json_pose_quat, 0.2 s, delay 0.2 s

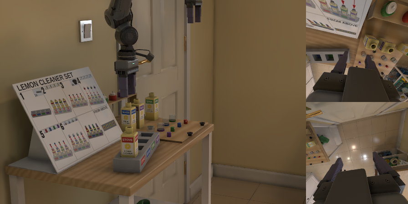R 348 -394 410, 0 0 -100, 0 -100 0, 94. L 342 326 177, 0 0 -100, 4 -100 0, 54. Base. Camera -477 1834 505, 42 -88 -21, -90 -43 -1
{"right": {"position": [0.348, -0.394, 0.410], "rotation": [0.001, 1.000, 0.000, 0.000], "gripper": 0.094}, "left": {"position": [0.342, 0.326, 0.177], "rotation": [0.000, -1.000, -0.019, 0.001], "gripper": 0.054}, "base": [0.000, 0.000, 0.000]}

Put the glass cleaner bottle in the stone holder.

{"right": {"rotation": [0.000, 1.000, 0.000, 0.000]}, "left": {"position": [0.370, 0.273, 0.154], "rotation": [0.000, -1.000, -0.002, 0.001]}}
